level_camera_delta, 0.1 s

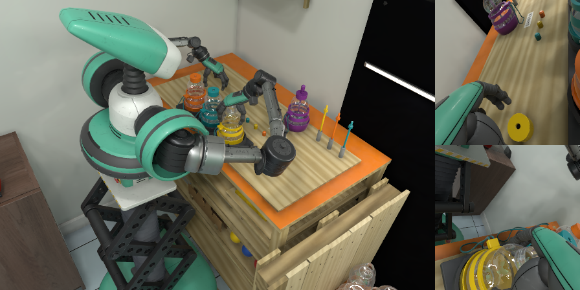R 68 856 1110, -2 100 2, -97 -2 26, 61, tips 15 11 124, 21 88 126, 4 85 125, -12 83 122, -28 85 109. L 3 923 1460, 0 100 0, -96 0 27, 68, tips 15 -5 125, 24 -88 126, 6 -88 126, -10 -40 66, -21 -39 60. Base. Camera 1848, 1 66 75, 100 -2 0

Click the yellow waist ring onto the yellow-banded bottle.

R500516500499500501501t499501500i500502500m500500500r500499500 L501501501500500500501t500500500i500500500m500500500r500500500l500500500 B500500500
